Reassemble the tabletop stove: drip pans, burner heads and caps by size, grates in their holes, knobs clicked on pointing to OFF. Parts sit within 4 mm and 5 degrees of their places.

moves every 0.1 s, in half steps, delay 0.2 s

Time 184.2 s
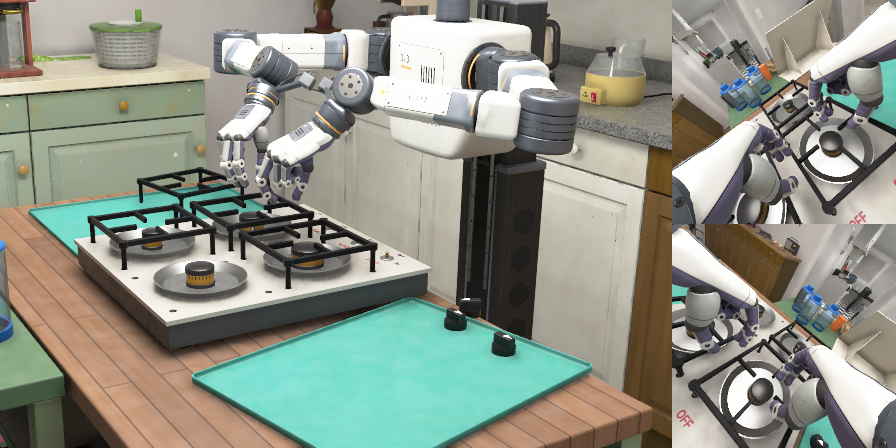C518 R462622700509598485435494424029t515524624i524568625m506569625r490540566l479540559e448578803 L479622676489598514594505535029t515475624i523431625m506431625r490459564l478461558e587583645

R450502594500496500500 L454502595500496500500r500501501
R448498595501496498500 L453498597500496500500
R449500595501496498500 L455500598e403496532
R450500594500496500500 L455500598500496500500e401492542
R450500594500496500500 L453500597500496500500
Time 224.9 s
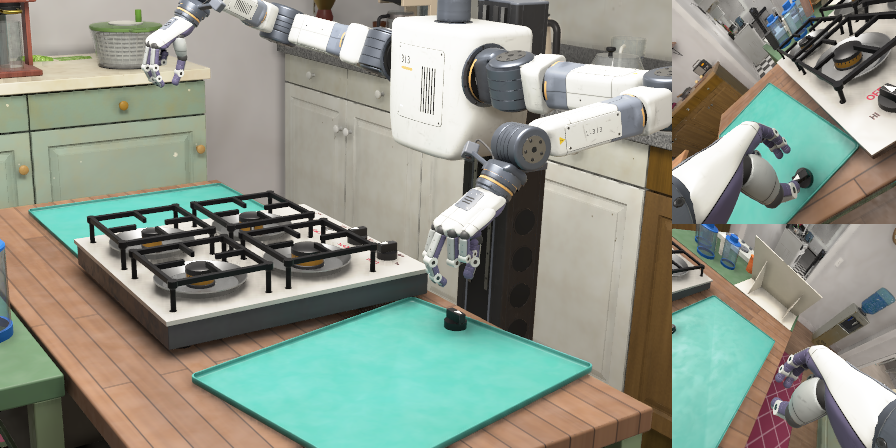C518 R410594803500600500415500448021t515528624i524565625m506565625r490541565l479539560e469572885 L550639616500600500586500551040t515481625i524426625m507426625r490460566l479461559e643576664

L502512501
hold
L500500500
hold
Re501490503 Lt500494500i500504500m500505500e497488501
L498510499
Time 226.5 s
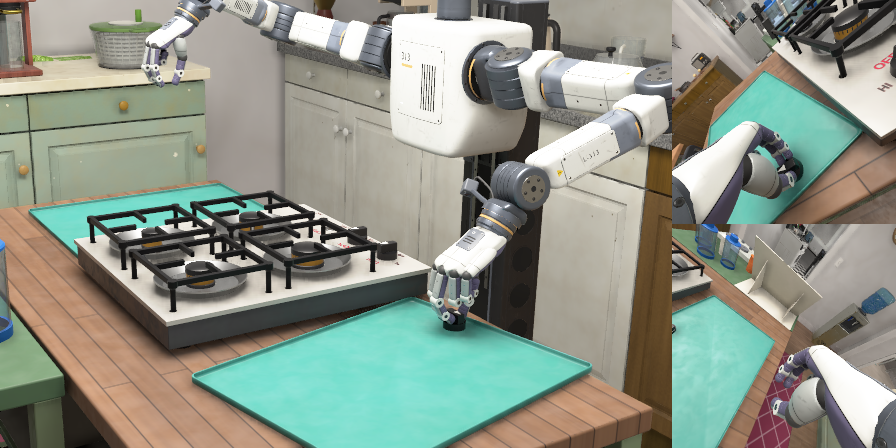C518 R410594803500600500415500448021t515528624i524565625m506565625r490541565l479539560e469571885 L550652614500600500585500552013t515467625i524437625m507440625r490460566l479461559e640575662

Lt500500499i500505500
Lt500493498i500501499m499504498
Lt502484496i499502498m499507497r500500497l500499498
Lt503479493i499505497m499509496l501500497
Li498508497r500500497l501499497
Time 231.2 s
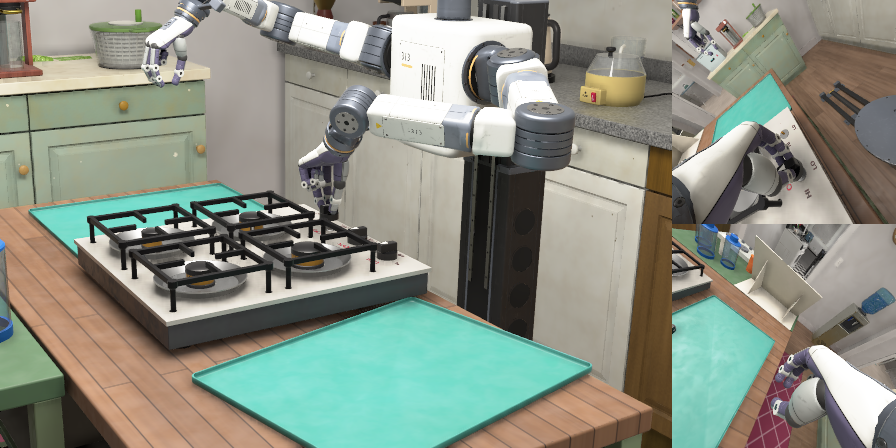C518 R410594803500600500415500448021t515528624i524565625m506565625r490541565l479539560e469571885 L501634697500600500552500415008t515464625i523441625m507441625r490457556l478458551e586589645

L502510496
L501512498500502500500
L500512500
L500512500
L500512500
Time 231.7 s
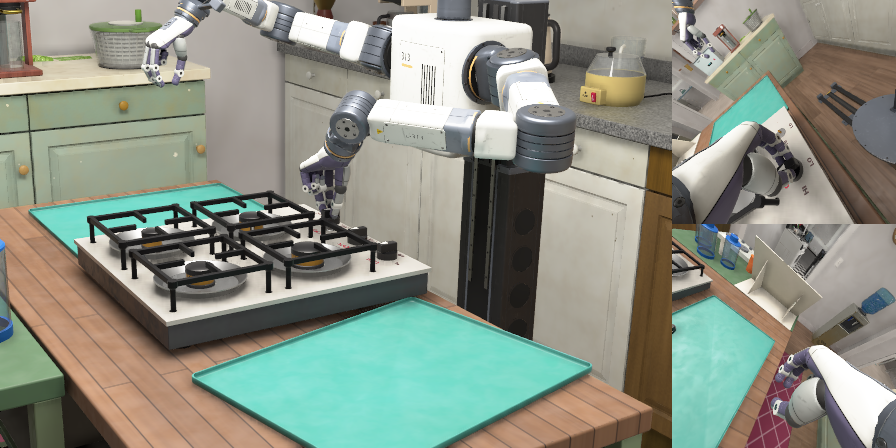C518 R410594803500600500415500448021t515528624i524565625m506565625r490541565l479539560e469571885 L501636696500600501549501413008t515464625i523441625m507441625r490457556l478458551e587590645

L500512500
hold
hold
L500504500
hold
hold
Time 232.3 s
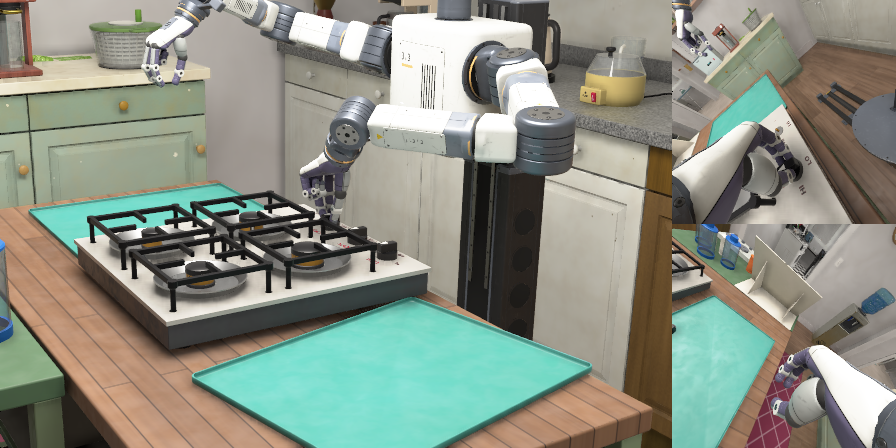C518 R410594803500600500415500448021t515528624i524565625m506565625r490541565l479539560e469571885 L501638696500600501549501413008t515464625i523441625m507441625r490457556l478458551e587590645

hold
L500506500
L500510500
L500514500
L501520498
L501526498
L501532498t502481493m499509496
L501536498
L501536498
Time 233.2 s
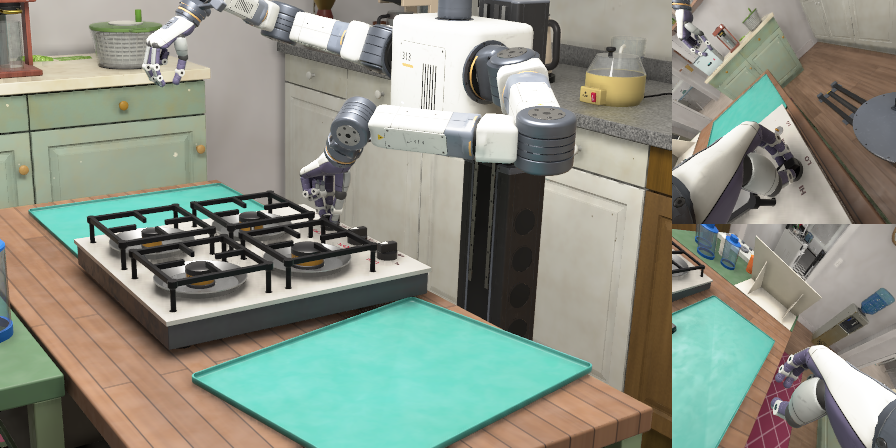C518 R410594803499600500415499448021t515528624i524565625m506565625r490541565l479539560e469571885 L501638696499600501549501413008t515465625i523441625m507442625r490457556l478458551e587591645

hold
hold
L501526498
L501516498
L501508498
L501500498
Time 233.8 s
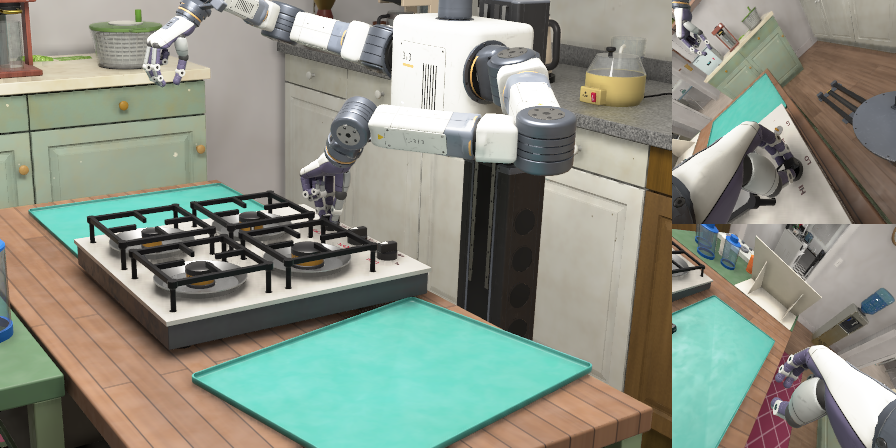C518 R410594803499600500415499448021t515528624i524565625m506565625r490541565l479539560e469571885 L501638696499600500549501413008t515464624i523441625m506441625r490457556l478458551e586591645

L501496498
L500492500
hold
hold
L500492500t501486496i499506498m500507497
L500490500t500495499i500502499m500503499
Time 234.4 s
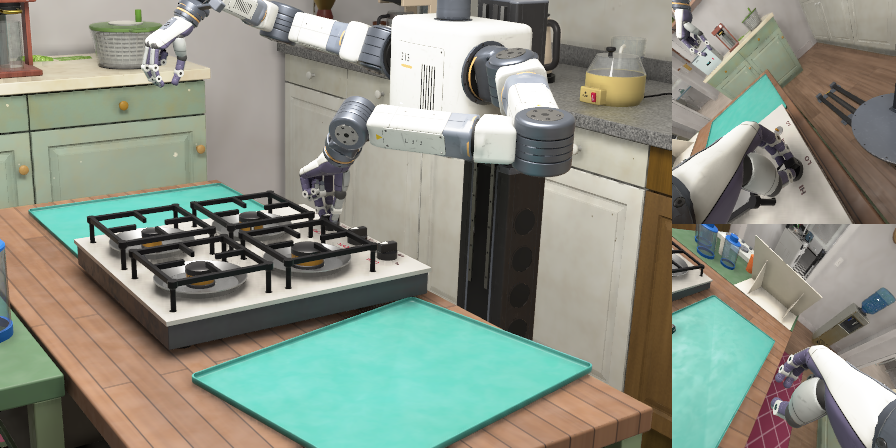C518 R409594803500600500415500448021t515528624i524565625m506565625r490541565l479539560e469571885 L501638696500600501549501413008t515464624i523440626m506441626r490457556l478458551e587591645

L500484500t500501500i500499500m500499500
L500474500t500503500i500497500m500497500
L500454500t500505499i500495500m500495499
L496444503500496500500t500516499i500485499m500485499r500502503l501502502
L479446510500484500500t500514500i500489500m500488500l501503503e486472497
L462458517500472500500m500492500r500502506l500502505e470478501
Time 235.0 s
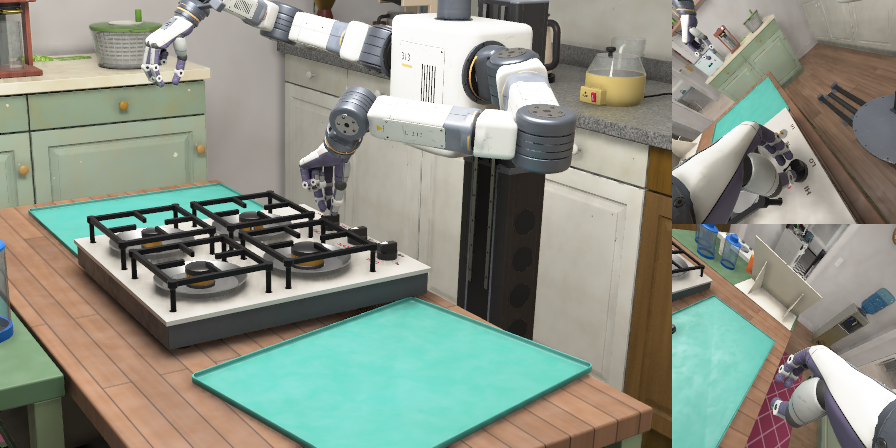C518 R410594803500600500415500448021t515528624i524565625m506565625r490541565l479539560e469571885 L501632696500600501549501413015t515467625i523437626m507438626r490457556l478458551e586589645

L444474523500458500500e458486503
L431490530500448500500l500500502e445490506
L424498531500444500500r500500502l501500502e438486507
L421500532500444500500r500500502
L421500532500442500500r500500502
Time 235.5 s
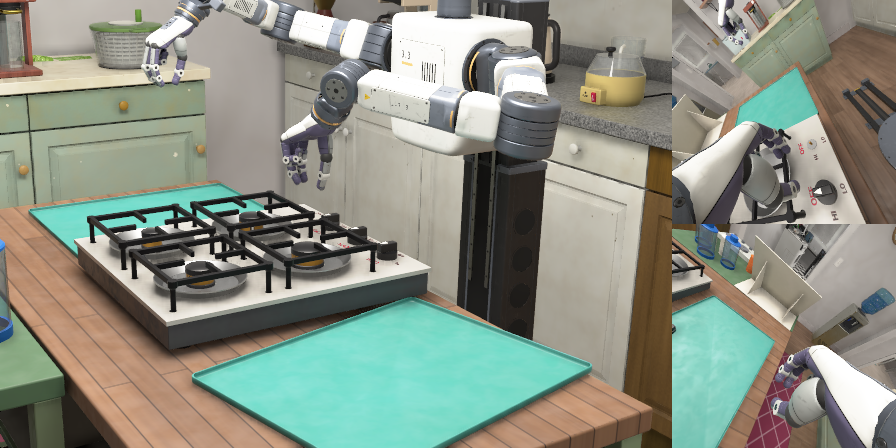C518 R410594803500600500415500448021t515528624i524565625m506565625r490541565l479539560e469570885 L490622701499600501573501431040t515481625i524426626m507426626r490459562l478461556e578584645

L420500534500440500500r500500502l500500502
L420502534499442502500r500500502
L420502534497442501500
L421502532498440499500
L421504532498442499500
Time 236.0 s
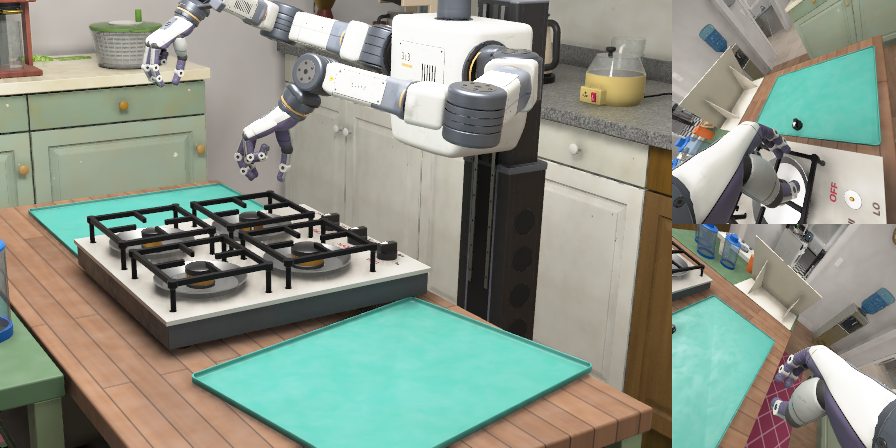C518 R410594803500600500415500448021t515528624i524565625m506565625r490541565l479539560e469571885 L468622710500600501597500477040t515481625i524426626m507426626r490459565l479461559e556581651

L421510532497442501500
L423516533499442502500e409494573
L426524532500444500500
L429532529500448500500
L438546525498454499500
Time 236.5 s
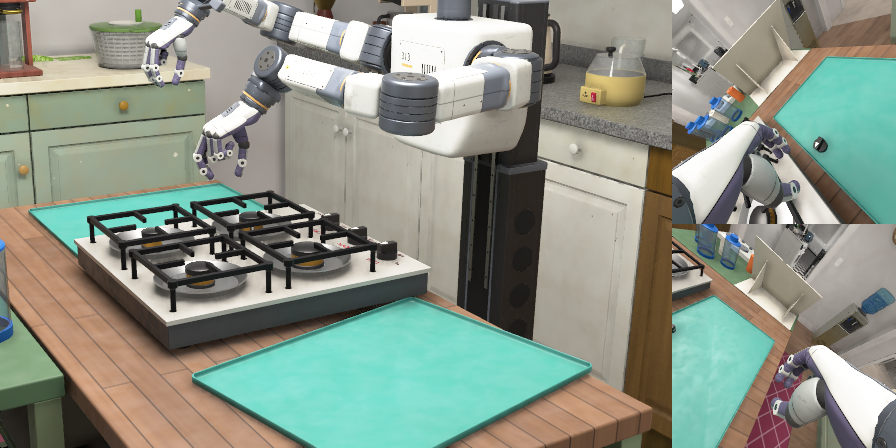C518 R410594803500600500415500448021t515528624i524565625m506565625r490541565l479539560e469571885 L447624718500600500595500531040t515481625i524426626m507425626r490459566l478461559e531580667

L449558521498460499500
L463566515499472502500
L478564509499484502500
L490550502500492500500
L497530501
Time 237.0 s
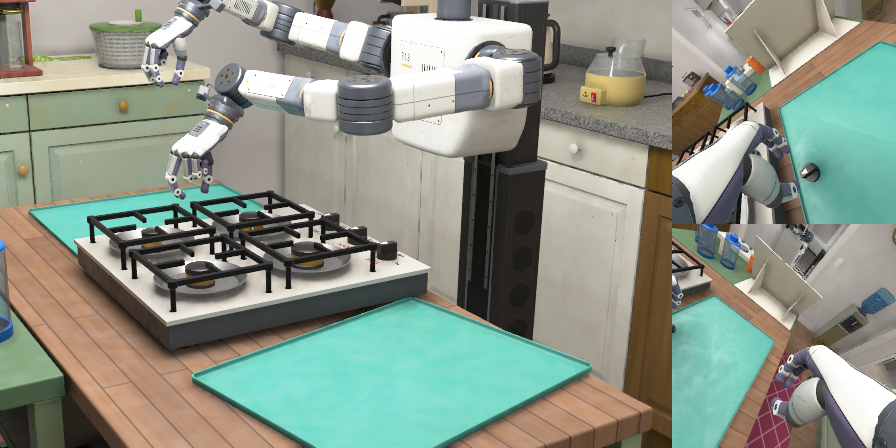C518 R409594803500600500415500448021t515528624i524565625m506565625r490541565l479539560e469571885 L432636725500600500576500565040t515481625i524426626m507425626r490459566l478461559e515586687

hold
L501504503
L500500500
hold
L500502500t500494500i500506500m500506500
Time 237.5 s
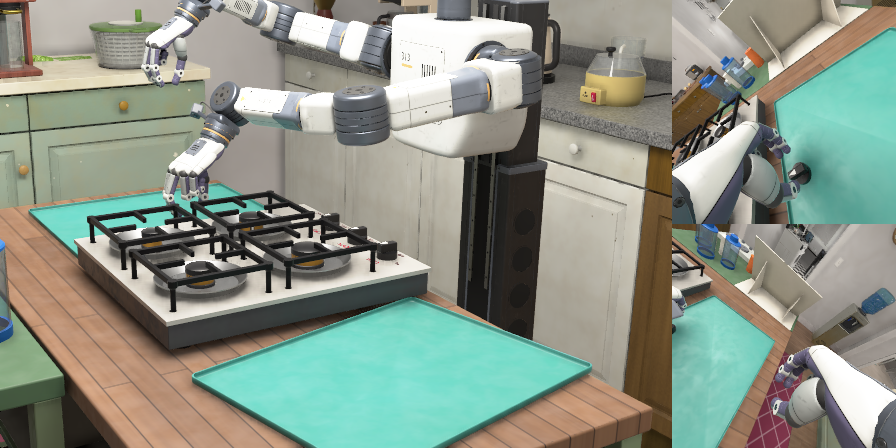C518 R410594803500600500415500448021t515528624i524565625m506565625r490541565l479539560e469571885 L431644725500600500574500568040t515481625i524426626m507425626r490459566l478461559e514590690

L500510500499498502500e499498502
L499520497t500495500i500506500m500506500
L499526497t500495500i500506500m500506500
L499532497t500495500i500506500m500506500
L500528500t500495500i500506500m500506500
L500522500t500495500i500506500m500506500
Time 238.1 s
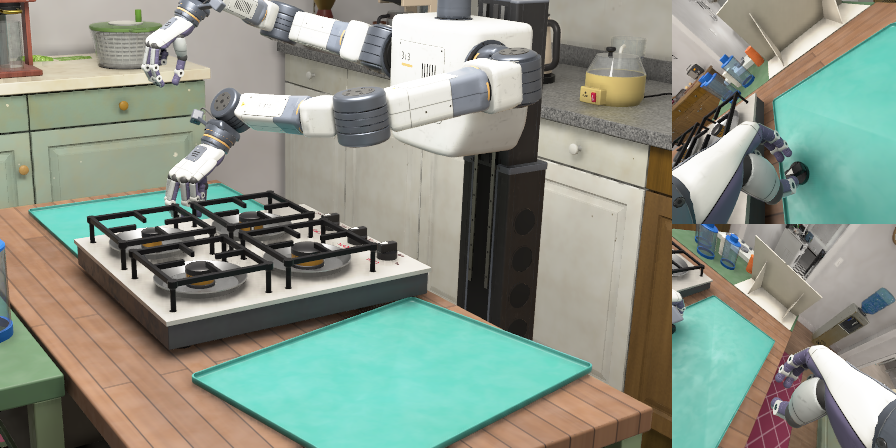C518 R410594803500600500415500448021t515528624i524565625m506565625r490541565l479539560e469571885 L431648725500600500573500568026t515475625i524433626m507433626r490459566l478461559e514591690

L500512500t500495500i500506500m500506500
Lt500495500i500506500m500506500
Lt500495500i500507500m500506500
Lt500496499i500503499m499502499
Lt501489496i499505497m499504497r500500498l500500498
